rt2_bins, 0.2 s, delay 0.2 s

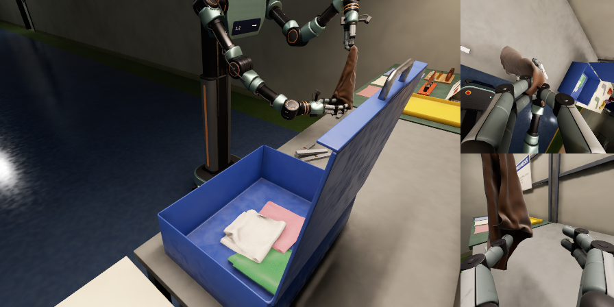R 699 -22 988, 60 80 4, 80 -60 0, 79, tips 0 -49 145, 12 48 147, -12 47 147. L 667 55 1220, 34 -39 -86, 42 -75 51, 0, tips 0 -10 140, 12 1 144, -12 4 143. Base. Camera 1109 -1222 1458, -56 63 -54, 74 67 0

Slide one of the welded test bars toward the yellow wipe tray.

0 132 134 130 128 128 128 95 128 128 128 128 128 128 128 128 128 128 128 128 128 128 128 255 128 128 128 128 128 128 128 128 128 128 128 128
